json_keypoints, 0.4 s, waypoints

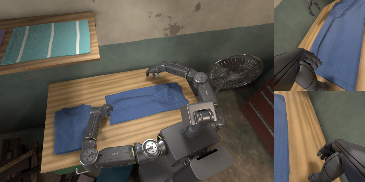R 690 -107 101, 0 0 -100, 81 59 0, 44, tips 12 11 104, 18 68 105, 3 67 105, -10 68 102, -23 70 91. L 481 331 102, -1 0 -100, -71 70 1, 44, tips 13 -11 104, 18 -68 106, 3 -68 105, -10 -68 102, -23 -70 92. Base. Camera -114 387 1202, 52 -24 -82, -39 -92 2
{"right": {"points": [690.1, -106.8, 220.9, 663.9, -125.8, 101.0, 715.5, -88.2, 100.8], "thumb": [12.5, 11.3, 104.2], "index": [17.9, 68.1, 105.2], "middle": [3.2, 67.3, 105.0], "ring": [-10.1, 68.2, 102.0], "little": [-22.9, 69.9, 91.4]}, "left": {"points": [481.6, 331.1, 222.5, 457.8, 353.6, 102.6, 503.7, 308.4, 102.3], "thumb": [12.7, -10.8, 104.3], "index": [17.8, -67.8, 105.5], "middle": [3.2, -67.9, 105.3], "ring": [-10.5, -68.4, 102.0], "little": [-23.2, -69.7, 91.7]}, "base": [0.0, 0.0, 0.000]}

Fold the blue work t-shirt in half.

{"right": {"points": [690.1, -106.2, 220.9, 663.7, -125.4, 101.0, 715.8, -87.4, 100.8], "thumb": [12.5, 11.2, 104.2], "index": [17.3, 67.5, 105.3], "middle": [3.6, 67.9, 105.2], "ring": [-10.3, 67.5, 102.2]}, "left": {"points": [501.1, 291.0, 222.5, 478.0, 313.8, 102.6, 523.4, 267.7, 102.5], "thumb": [12.8, -10.2, 104.5], "index": [17.2, -68.7, 104.9], "middle": [3.3, -68.0, 105.3], "little": [-23.1, -68.8, 91.8]}, "base": [4.5, 0.7, 0.065]}
